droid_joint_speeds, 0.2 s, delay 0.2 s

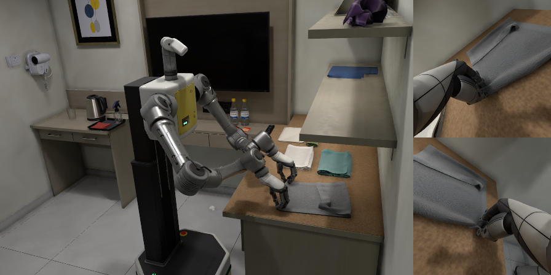R joints 46 47 -76 114 16 -81 96, 606 -171 18, 2 -1 -100, 98 -22 2, 5, tips 18 48 134, 25 69 135, 7 69 135, -11 62 131. L joints 28 15 -49 104 -3 -92 63, 598 51 18, 2 0 -100, -99 -12 -2, 3, tips 19 -50 133, 25 -70 135, 6 -68 135, -11 -64 131. Torso joints 745. Base. Camera 884 -1544 887, -37 86 -36, 93 37 -7

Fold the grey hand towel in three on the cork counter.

[0.07, 0.05, 0.09, 0.09, 0.16, -0.06, -0.06, 1.00, 0.000, 0.000, 0.000, 0.000, 0.000, 0.000, 0.000, 0.000, 0.000, 0.000, 0.000, 0.000, 0.08, -0.01, 0.07, 0.08, 0.06, -0.14, -0.05, 1.00, 0.001, -0.005, -0.002, 0.000, 0.000, 0.000, 0.000, 0.000, 0.000, 0.000, 0.000, 0.000, 0.001, 0.000, 0.000, 0.00]
